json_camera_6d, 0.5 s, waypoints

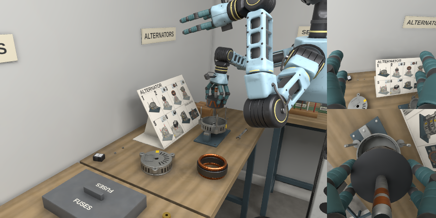R 260 -48 1210, -11 95 29, -47 -31 83, 72, tips 20 -44 131, 19 44 131, -19 44 131, -19 -44 131. L 115 -291 835, -69 3 72, 68 -32 66, 112, tips 19 66 131, 19 -66 131, -19 -66 131, -19 66 131. Base. Camera 565, 0 -94 -34
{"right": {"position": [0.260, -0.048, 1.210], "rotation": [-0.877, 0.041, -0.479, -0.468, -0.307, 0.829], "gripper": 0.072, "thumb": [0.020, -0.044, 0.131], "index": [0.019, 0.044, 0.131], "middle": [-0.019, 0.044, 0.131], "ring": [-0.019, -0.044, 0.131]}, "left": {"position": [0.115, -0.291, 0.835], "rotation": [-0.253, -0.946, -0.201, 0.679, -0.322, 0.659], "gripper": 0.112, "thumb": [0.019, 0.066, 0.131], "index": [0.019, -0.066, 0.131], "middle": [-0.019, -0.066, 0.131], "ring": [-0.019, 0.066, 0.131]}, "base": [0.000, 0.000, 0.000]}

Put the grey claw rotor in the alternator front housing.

{"right": {"position": [0.261, -0.027, 1.208], "rotation": [-0.874, 0.040, -0.485, -0.473, -0.299, 0.829], "gripper": 0.057, "thumb": [0.019, -0.006, 0.122], "index": [0.019, -0.012, 0.111], "middle": [-0.019, -0.011, 0.111], "ring": [-0.019, 0.012, 0.111]}, "left": {"position": [0.117, -0.292, 0.836], "rotation": [-0.251, -0.947, -0.200, 0.680, -0.319, 0.660], "gripper": 0.112, "thumb": [0.019, 0.066, 0.131], "index": [0.019, -0.066, 0.131], "middle": [-0.019, -0.066, 0.131], "ring": [-0.019, 0.066, 0.131]}, "base": [0.000, 0.000, 0.000]}
